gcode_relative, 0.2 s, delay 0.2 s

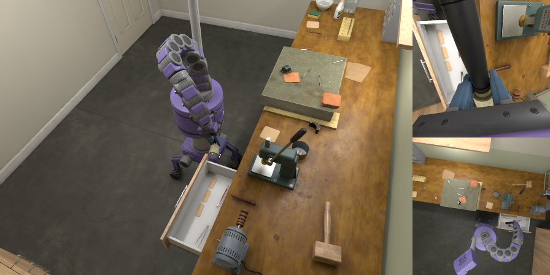R 303 -360 1007, 39 -6 -92, 91 15 38, 32. Base. Camera 711 -1134 2198, -31 52 -79, 90 43 -7

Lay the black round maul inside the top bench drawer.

G91 G1 X0.0 Y-35.5 Z-45.5 A-1.3 B1.0 C-1.3 S0.9
